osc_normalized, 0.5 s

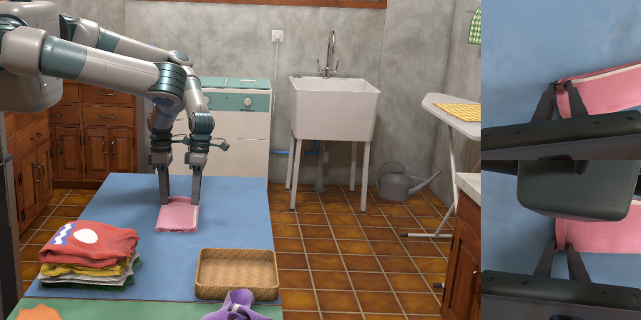R 441 114 796, 7 -8 -99, -2 -100 8, 26. L 541 118 796, -6 -9 -99, -2 -100 9, 26. Base. Camera 689 -1603 1476, 0 96 -30, 100 1 3

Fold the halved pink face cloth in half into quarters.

[-0.002, -0.037, -0.001, -0.051, 0.002, 0.002, 0.75, -0.001, -0.037, 0.001, -0.056, 0.003, 0.004, 0.75, 0.000, 0.000, 0.000]
